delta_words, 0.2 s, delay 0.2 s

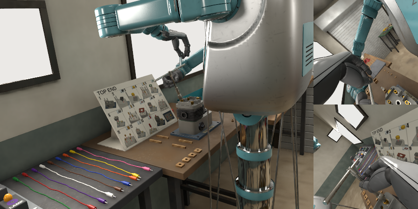R 54 236 1232, 17 8 -98, -94 30 -14, 4, tips 15 38 124, 21 57 125, 4 57 125. L 111 116 1213, 28 94 21, -75 34 -57, 4, tips 15 -37 124, 24 -56 125, 6 -56 125. Base. Camera 498, -3 26 96, 99 10 0

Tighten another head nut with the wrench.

R right 1 down 3 near 1 tipaway 0 close 4t502516494i499489496m500494497 L right 0 open 1t500500500i500500500m500500500 B500500500
